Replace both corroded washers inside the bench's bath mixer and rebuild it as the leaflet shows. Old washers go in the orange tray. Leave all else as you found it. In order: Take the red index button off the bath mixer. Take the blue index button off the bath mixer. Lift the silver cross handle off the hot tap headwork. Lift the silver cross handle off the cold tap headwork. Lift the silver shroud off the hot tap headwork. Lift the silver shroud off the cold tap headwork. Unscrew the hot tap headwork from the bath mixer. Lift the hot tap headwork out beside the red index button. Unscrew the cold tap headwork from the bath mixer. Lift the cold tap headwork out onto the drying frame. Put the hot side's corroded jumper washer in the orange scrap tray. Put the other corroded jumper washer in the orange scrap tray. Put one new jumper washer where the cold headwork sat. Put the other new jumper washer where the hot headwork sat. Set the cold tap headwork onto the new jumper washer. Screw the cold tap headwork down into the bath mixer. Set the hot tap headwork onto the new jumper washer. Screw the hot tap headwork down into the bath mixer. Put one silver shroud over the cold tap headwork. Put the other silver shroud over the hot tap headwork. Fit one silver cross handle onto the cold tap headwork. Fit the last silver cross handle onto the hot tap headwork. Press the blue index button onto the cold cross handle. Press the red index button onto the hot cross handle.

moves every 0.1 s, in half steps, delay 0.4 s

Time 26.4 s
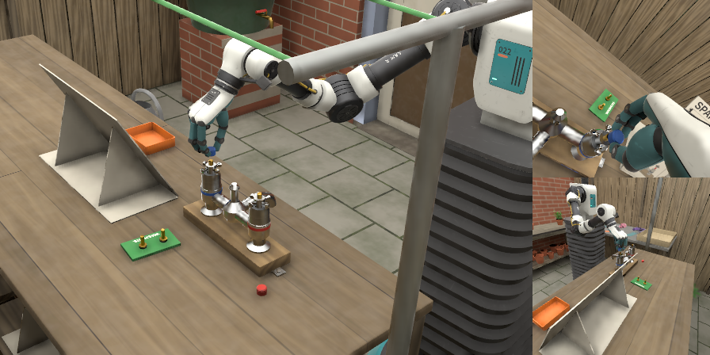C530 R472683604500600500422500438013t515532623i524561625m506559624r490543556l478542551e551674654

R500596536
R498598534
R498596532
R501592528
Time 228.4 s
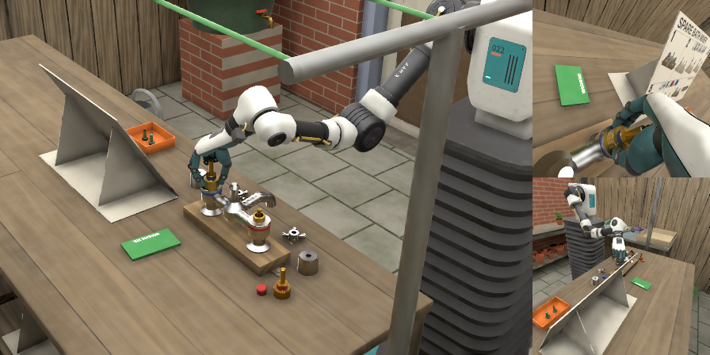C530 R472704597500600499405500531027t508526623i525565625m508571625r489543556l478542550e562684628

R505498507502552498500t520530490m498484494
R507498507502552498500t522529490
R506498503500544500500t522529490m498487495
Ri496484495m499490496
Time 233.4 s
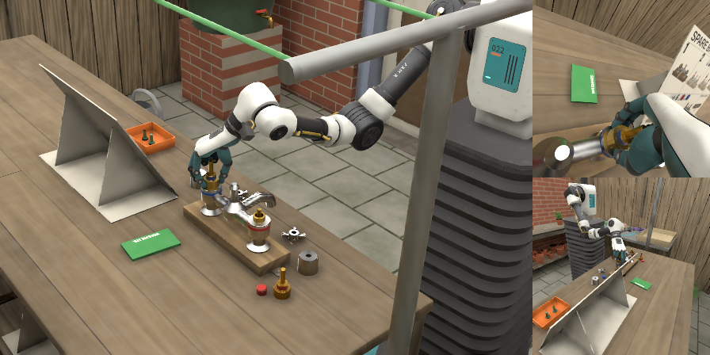C530 R473705597500600499401500514024t503528623i527564625m510571626r490541557l479540552e563685632

R507496507502526500500t528533486
Rt525533487i495479493m498483493r499501499
Ri495477491m500493497r500501499
Rt520532486i495475491
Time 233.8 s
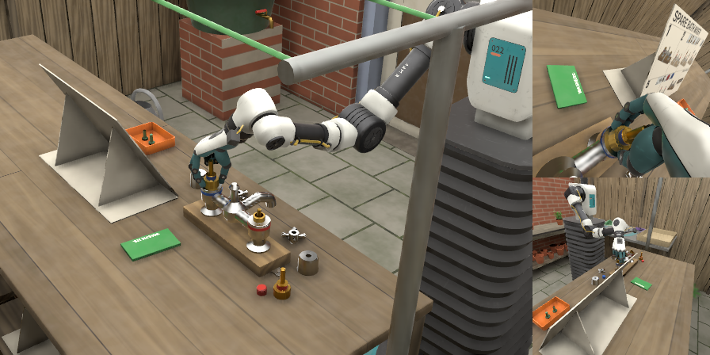C530 R472705599500600499408500538024t503528623i526566626m509568625r490542557l478541551e562683626

Rt513520494i496485496m500496499
Rt502503500i499497500m500499500
Rt500498500i500502500m500501500r500499500
Rt501496500i500504500m500503500
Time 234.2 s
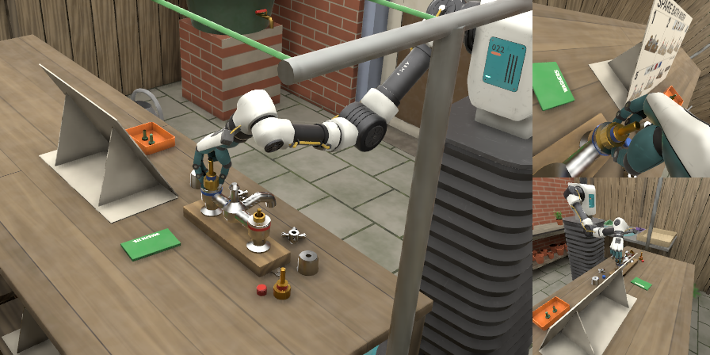C530 R473705600500600501410499545021t510528623i526569626m505561623r490543556l478542551e562682626

Rt503492500i500507499m500508500r500499502l500499501
Rt506486501i499512499m501516501r500500504
Rt505489501i498507500m502517501r500499504l501498505
Rt503495501i498502500m502514501r500499506l501499504
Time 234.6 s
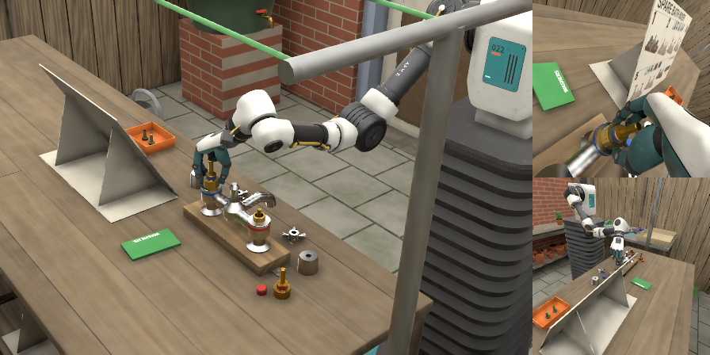C530 R473704600500600501411499545027t508526623i526571626m504564624r490542556l478542551e562682625

Rt501500500m501503501
Rm500497500r500499505l500500502
Rr500500502
Rt501500500r500500502l500500502
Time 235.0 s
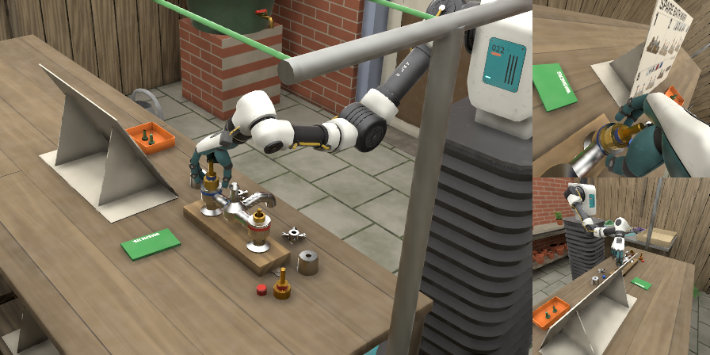C530 R473704598500600500411500545053t514514624i524580626m506582625r490541561l479539555e562682625

Rm500499500
Rr500500501l500500502
hold
R502488500
R502464500l501500501
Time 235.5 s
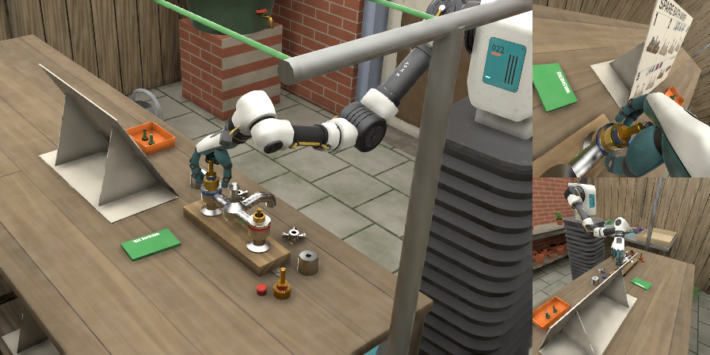C530 R473704599500600500411500545049t515515624i524579626m506579625r490540566l478539558e562682625

R502438500
R502420500
R507418495500498498500
R512432483500490498500
R520454470500480500500
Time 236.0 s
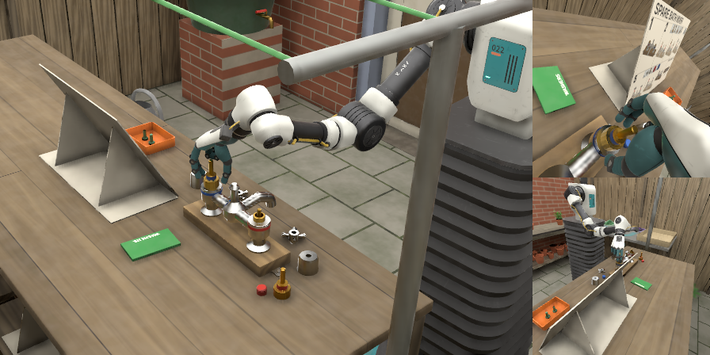C530 R473696599500600500411500545049t515515624i524579626m506579625r490540566l479539559e561680624

R529478455500470500500
R537494444500464500500
R538500438500460500500
R537500440500460500500
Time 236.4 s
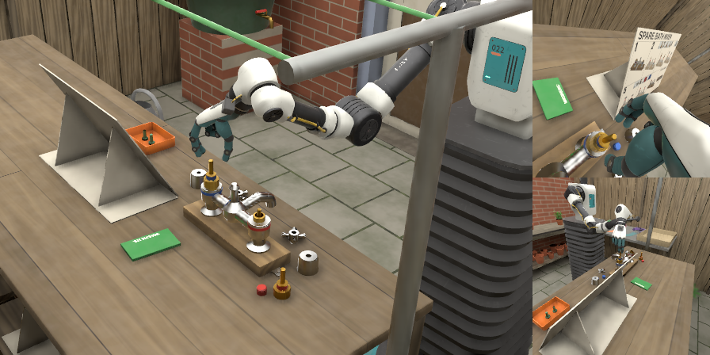C530 R475684596500600500408500539049t515515624i524579626m506579625r490540566l479539559e558676620

R537498440500460500500
R537498440500462500500
R540502438498462500500
R539506440498462500500
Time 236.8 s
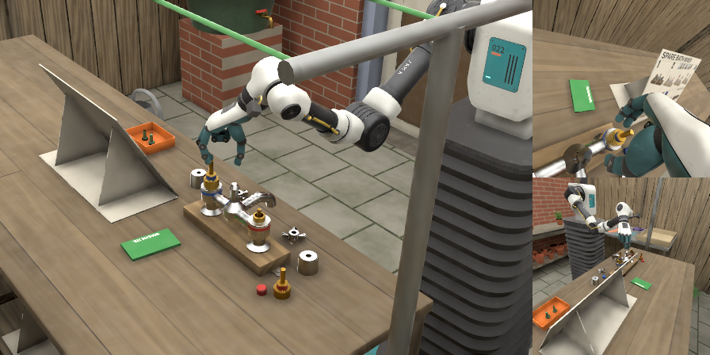C530 R482684584500600500401500512049t515515624i524579626m506579625r490540566l479539560e564678616

R539510440500460500500
R537514440500460500500
R537522440500460500500
R537528442498462500500
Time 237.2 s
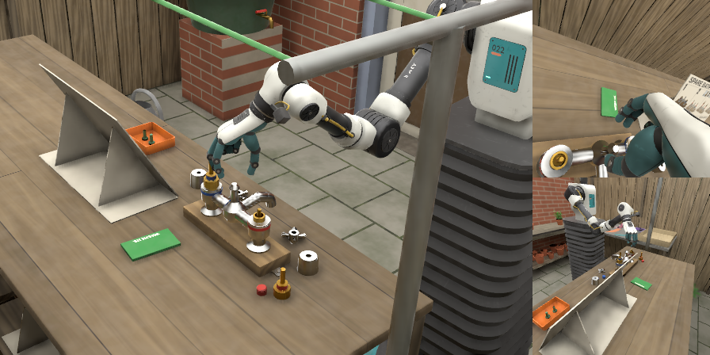C530 R490684571500600500401500484049t515515624i524579626m506579625r490540566l479539560e569680611

R537534440498462500500
R537538440500460500500
R537540440500460500500
R537540440498462500500
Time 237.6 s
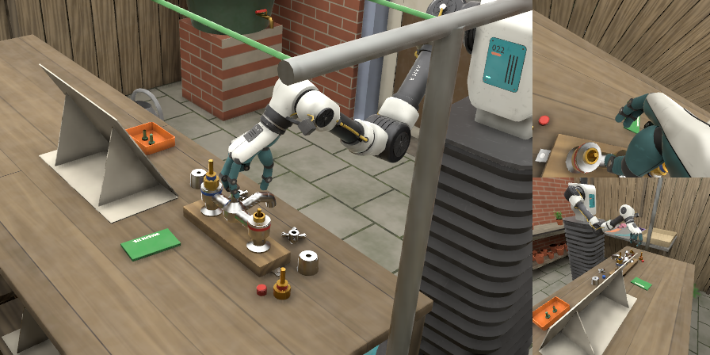C530 R497689559500600500410500457049t515515624i524579626m506579625r490540566l479539560e575681607

R537542440498460500500
R537542442498460500500
R537540444500464500500
R532534451500468500500
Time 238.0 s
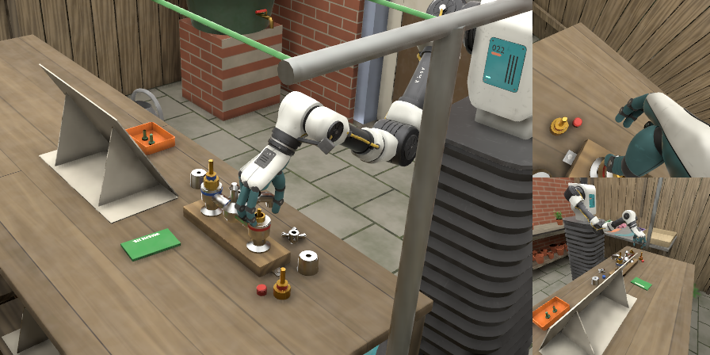C530 R505698545500600500428501431049t515515624i524579626m506579625r490540566l479539560e580682604

R525524463498476500500
R515514478498484502500
R509506489
R504502496
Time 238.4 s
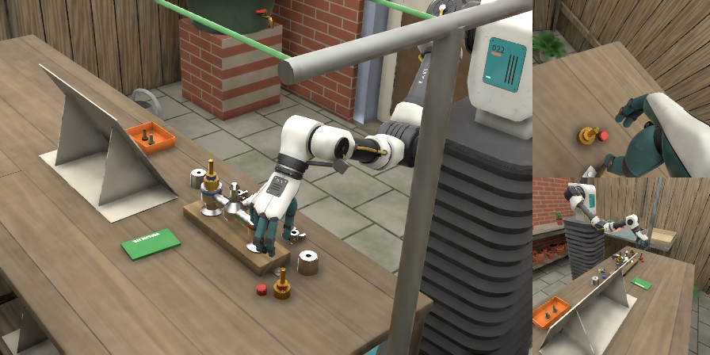C530 R511706535501600501446501416049t515515624i524579626m506579625r490540566l479539560e582681601

hold
hold
hold
hold
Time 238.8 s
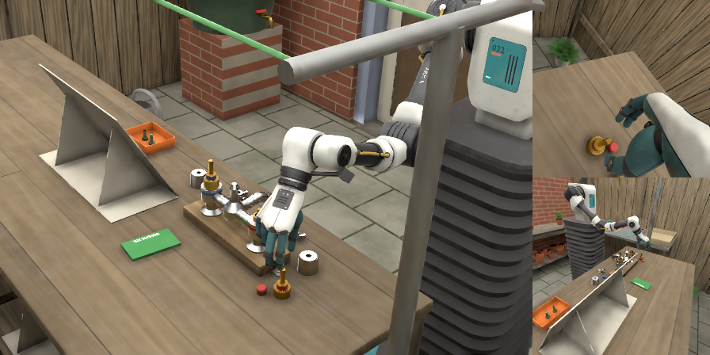C530 R513708532500600500452500412049t515515624i524579626m506579625r490540566l479539560e583680601

hold
R502498502
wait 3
R500524498
R500552498
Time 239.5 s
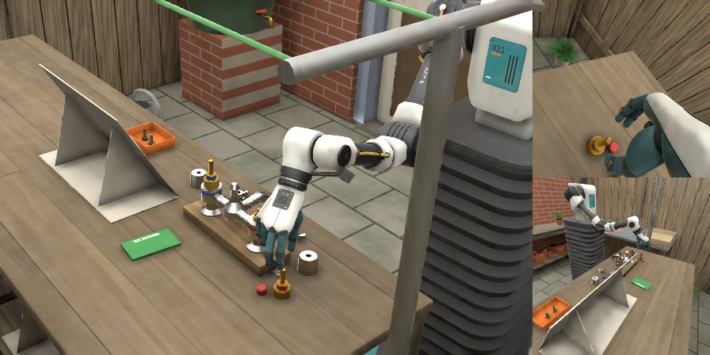C530 R513708532500600500452500412049t515515624i524579626m506579625r490540566l479539560e583681601

R502576500
R502582500500500500500
R502574500
R502554500t500506500i500494500m500494500
R502528500t500512500i500488500m500488500
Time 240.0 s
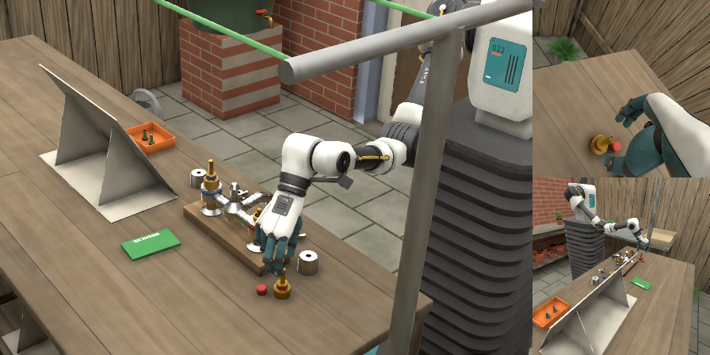C530 R513715532500600500452500412049t515515624i524579626m506579625r490540566l479539560e583682602

R502512500i500487500m500488500
Rt500509500i500493500m500495500
Rt500504499i499496499m500498499
Rt502520494i498489496m500491496r500500498l500500498
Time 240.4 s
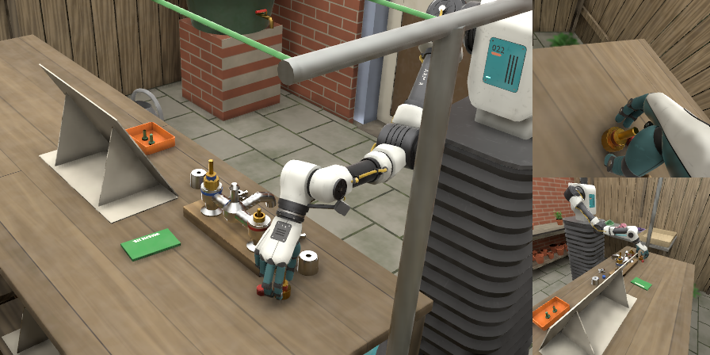C530 R513729532500600500452501412039t515520624i524574626m506573625r490540566l479539560e584683604

Rt503533487i497482494m499484493r500500497
R502496500t504537485i497480493m499482493l501500497
R502476500t504537485i497479493m499482493r500500497
R502454502r500500497l501500498
R497432512l500500498
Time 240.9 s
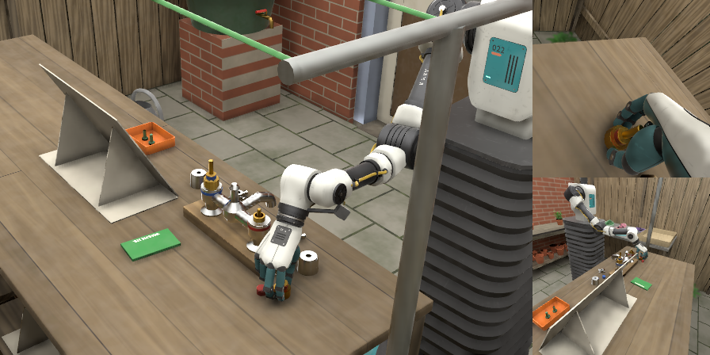C530 R513730532500600500452500412030t515524624i524569625m506569625r490540565l479539559e584684604

R493422525500502500500t504536485r500500497l500500498
R485416545500504500500t504534487i498480494m500484494l500500498
R479418558500506500500t503532488i499481494m500485494r500501497l500501498
R476418566500506500500t503531489i499482495m500485495l500501498
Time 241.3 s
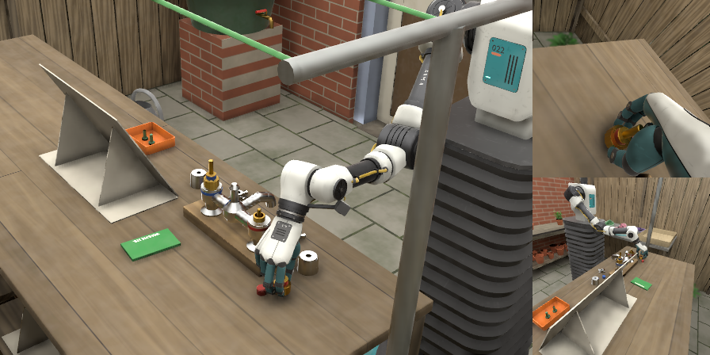C530 R513724532500600500452500412028t515525624i523569625m505568625r490540562l479539556e584683604

R476418568500506498500t503529490m500486495r500501498l500501498
R476418568502506498500t503528490i497484495m500487495
R474418569502506500500t502526491r499501499l500501499
R476428570500506500500t502525492i498485496m501488496r499501499l500501499
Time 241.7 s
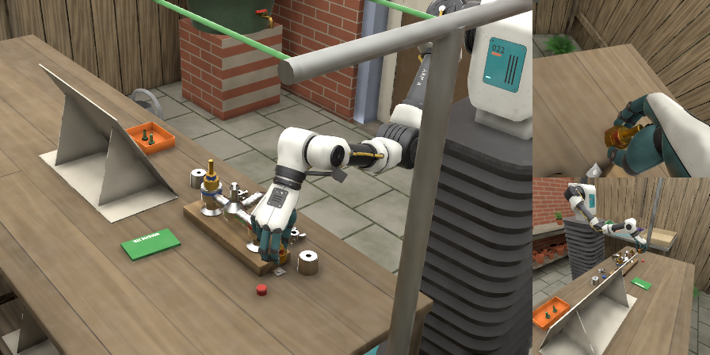C530 R509707542500600500449499414028t515525624i524569625m505568625r490540559l479540553e580684608

R478444564500506500500t502524492
R487484543t502527491i498484495m500487495r500501499
R494516517
R502524504
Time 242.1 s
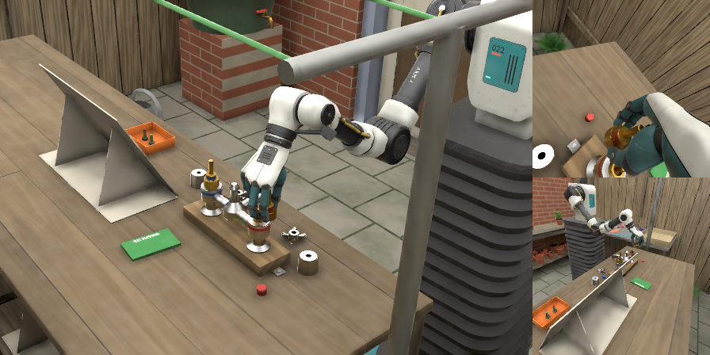C530 R503691556500600500446500416029t515525624i524569625m505568625r490541557l478541551e571683615

Rt503529490r500501500
Ri498483495m500486495
Rt503530490
R502500498
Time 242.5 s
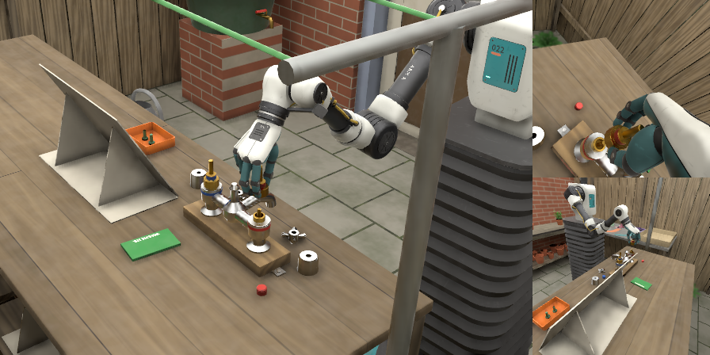C530 R501690564500600500444500417029t515525624i524568625m506568625r490542556l478542551e568684620

R502514498i497483495
R502530496
R502540498t503529490
R502540498
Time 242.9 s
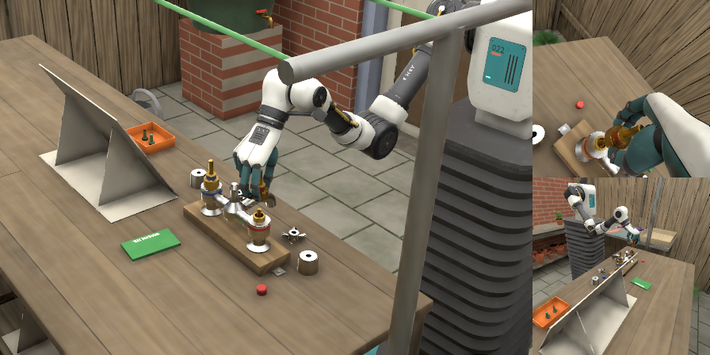C530 R501690564500600500444500417028t515525624i525568625m506568625r490543556l478542551e569685620

R504534500
R504522498
R504514498
R502512498
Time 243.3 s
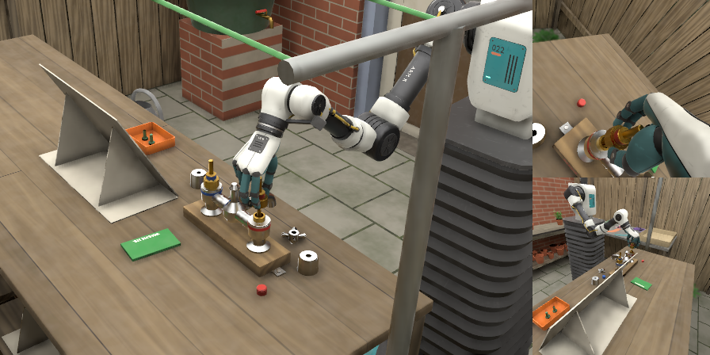C530 R500696563500600500444500417028t515525624i524568625m506568625r490543556l478542551e571687621

R502506500
hold
hold
hold
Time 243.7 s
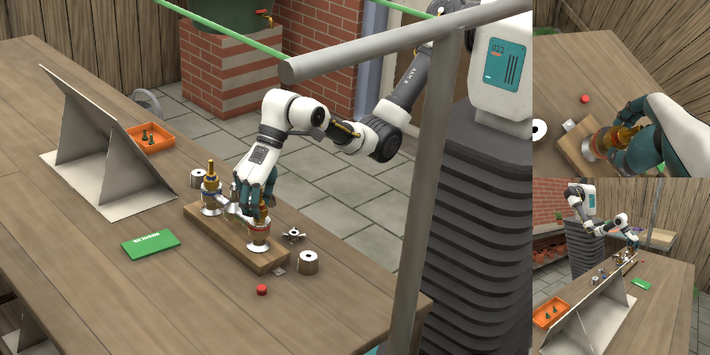C530 R501702563500600500444500417028t515525624i524568625m506568625r490543556l478542551e572689622

R502502498
R502504498
R504504498
Rt504528490i497484495m500487495
hold
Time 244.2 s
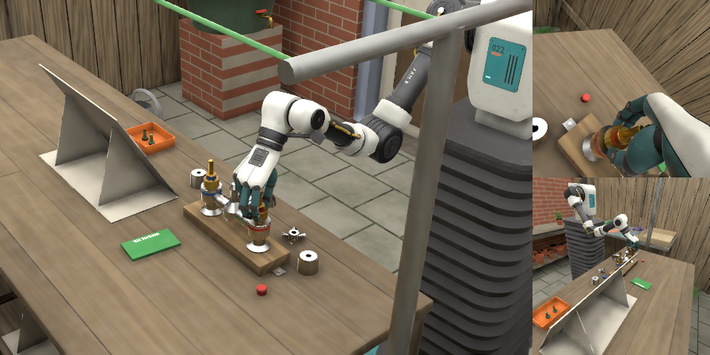C530 R500703563500600500444500417028t515525624i524568625m506568625r490543556l478542551e572689623

hold
R502502500500518498500t502515497i499492498m500493498
R502500500500542498500t500501500i501500500m499500500
R502500500502566500500m500499500
R504500500502584500500i500499500m500499500
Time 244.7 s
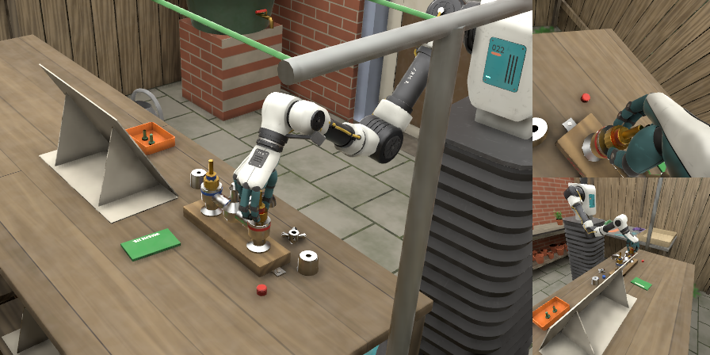C530 R501703563500600500444500417029t515524624i523568625m506568625r490543556l478542551e573689623

R504500500502594500500t501504500m500499500r500497510l501497509
R502500500502596502500t502510499i499495499m500496499r500497509l501497508
R502500498502596502500t502517496i498491498m500492497r500499504l500499504
R502500498502596500500t503521494i498489497m500490496r500500497l500501498
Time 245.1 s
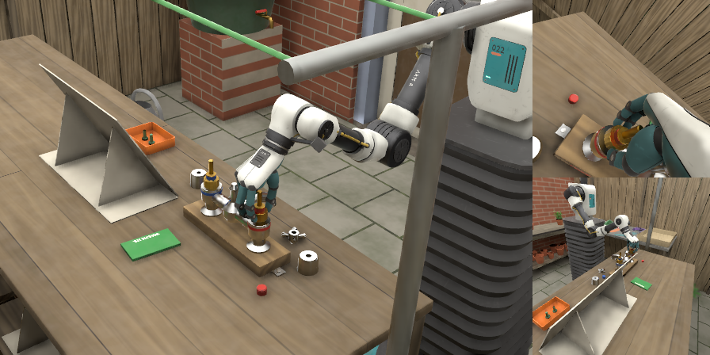C530 R501703563501600500415501448032t514523624i525569626m506569626r490543556l478542551e580689616

R502500498502596500500t503519495i498490497r500500497l501501497
R502500498502596500500t503517496i499491498m500492497r500500497l501501498
R502500498502596500500t503516496r500500497l501501498
R502500500502592500500t502512497i499493498m500494498r500500498
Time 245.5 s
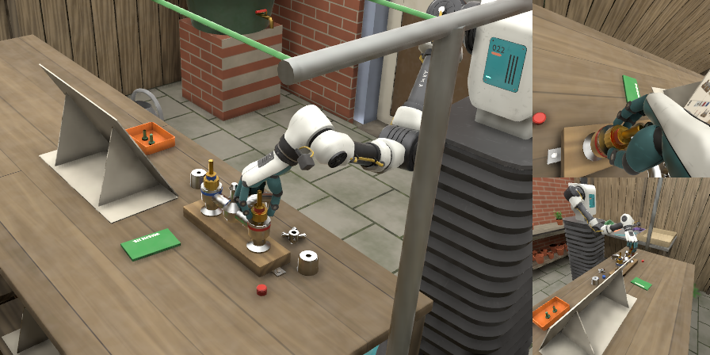C530 R501703563501600500401501514029t514524624i524569626m506569625r490541562l478540557e584685605

R502498500502576500500t501504499i499498499m500498499r500500501l500499500
R502498500500552500500t500499500i500501500m500501500l500499501
R502498500500512500500t500497500i500503500m500503500
R502498500500472500500t500496500i500504500m500504500l500500501
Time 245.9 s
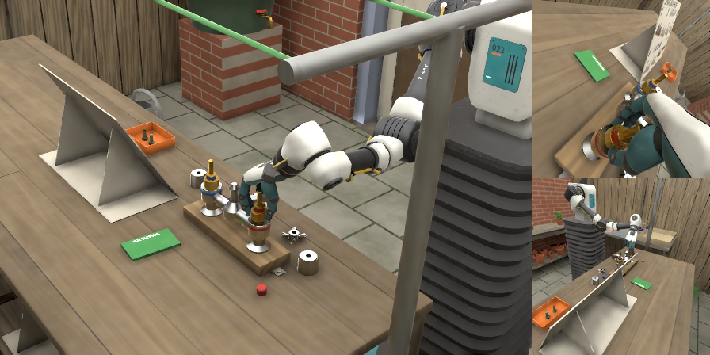C530 R501703563500600500437500577030t514524624i524569625m506569625r490540559l479541554e577672596

R502500500500434500500
R502498500500408500500r500500502l500500502
R502498502500394500500t501499500
R504498502498390500500r500500502
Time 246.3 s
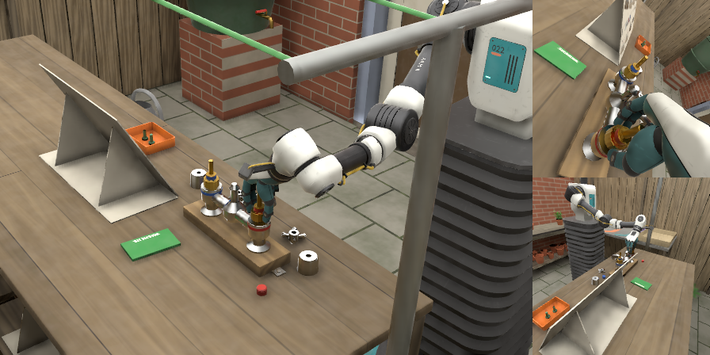C530 R501703563500600500441500581036t514521624i524572625m506572625r490540561l479540555e575668595

R502500502500390500500r500500502l500500502
R502500502500390502500r500500502
R502498500498390502500r500500502l500500502
R502498500498390500500r500500502
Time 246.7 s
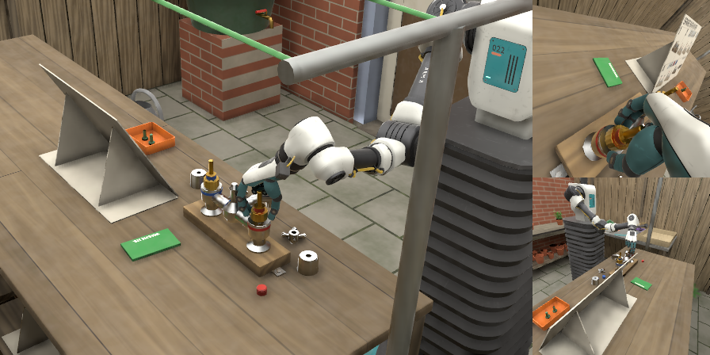C530 R501703563501600500401501513039t514520624i524574625m506574625r490540563l478540557e583683604

R500498500500390500500
R502500500500390500500l501499501
R502498500498388498500
R502498500498388498500
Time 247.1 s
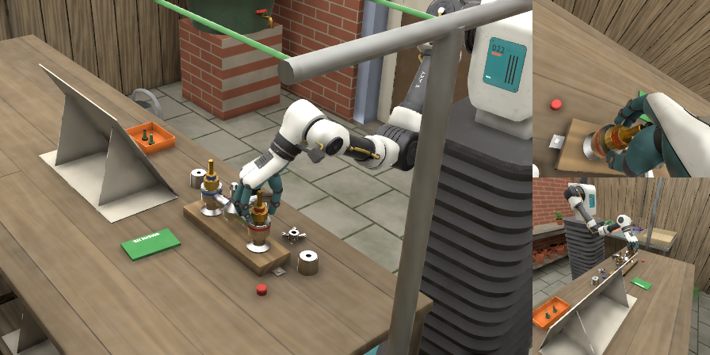C530 R501703563500600500421500439039t515520624i524574625m506574625r490540565l478540559e580690616

R500498500500388498500
R500498500500390498500
R502496500498404498500
R502496500498416498500
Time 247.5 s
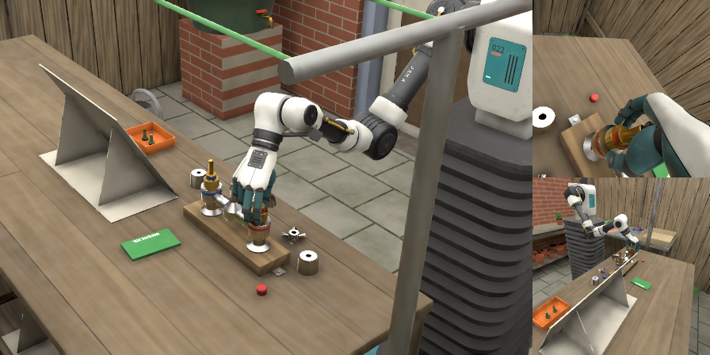C530 R501703563499600501479500402039t515520624i524574625m506574625r490540566l479539560e565685626

R502498500500424498500t500505500i500495500m500495500
R502498500500436498500
R504498500500452500500i500495500m500495500
R504498500500488500500t500501500i500499500m500499500
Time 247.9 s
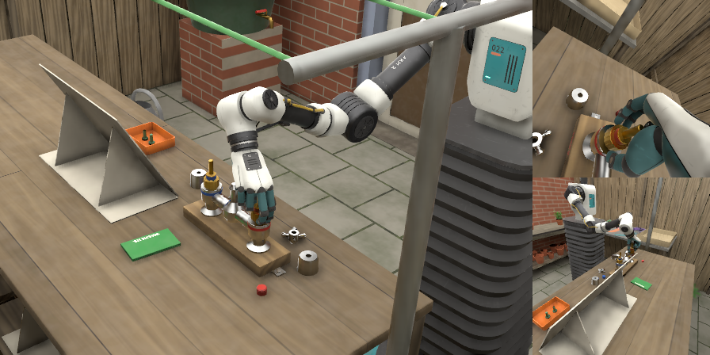C530 R500703563500600500547500412039t515520624i524574625m506574625r490540566l479539560e554670620

R504496500500526500500t501513497i499493498m500494498r500500499l500501499
R502498502502556502500t502528491i498487496m499488495r500500497l500500497
R502498500502574502500t504534487i497483495m499484493
R504498500500584500500t504530489i498484495m499485494r500500497l501500497
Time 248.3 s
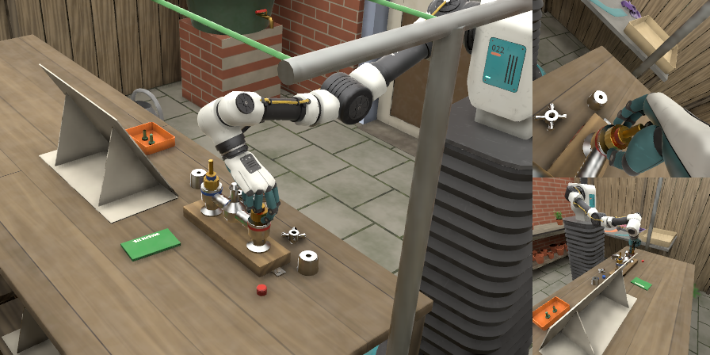C530 R500703563501600500572500431032t515523624i524570626m506570625r490540566l479539560e550658613

R504498500500594500500t504529490i498484496r500500497l501501497
R502498498500602500500t504527491i498485496m500486495
R504498498500608502500t503524493i497486497m500487496r500500497l500500498
R504498498500608502500t503521494i498489497m500490497r500500497l500500498
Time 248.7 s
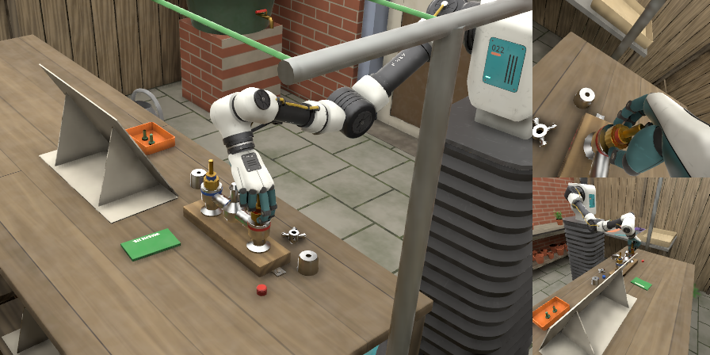C530 R500703564500600501532501405028t514526624i524569625m506569625r490540563l479539557e556674623

R502498498500608500500t502517496i498490498m500491498l500500498
R502498498502608500500t502514496i499492498m500493498r499501497l500501498
R502498498502608500500t502513497i498493498m500494498
R502500498502606500500t502512497i499494498m500495498l500501499
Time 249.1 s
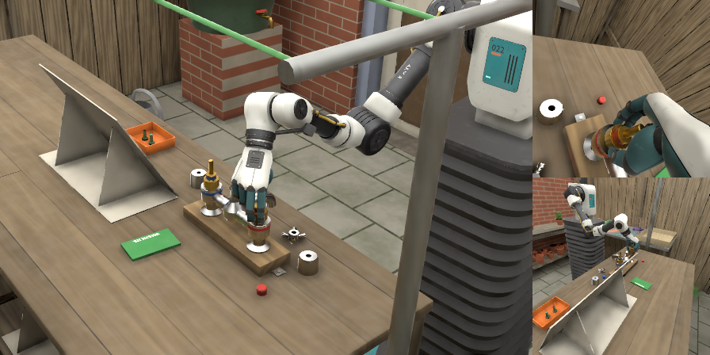C530 R501703564500600500459500409028t514525624i524569625m506569625r491540560l479540554e569688625

R502498498504606500500r500501499l500501499
R502498498504608500500t502515497i499492499m500494498
R502498498504608500500t502519495i498490498m500492497r500502499
R502498498502608500500t502521494m500491497
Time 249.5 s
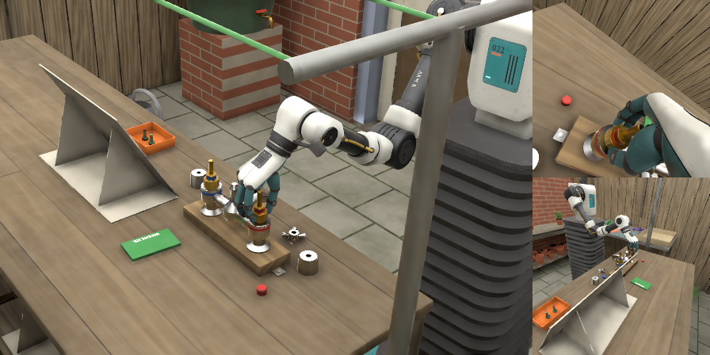C530 R500703563501600499407500463029t514524624i524569625m506568625r490541557l479541552e582689614

R502498498502608500500t502519494
R502498498502598500500t502512498i499494499m500495499
R502498500502576500500t501502500i500499500m500499500r500499500
R502498500500550500500t501498500i500502500m500502500
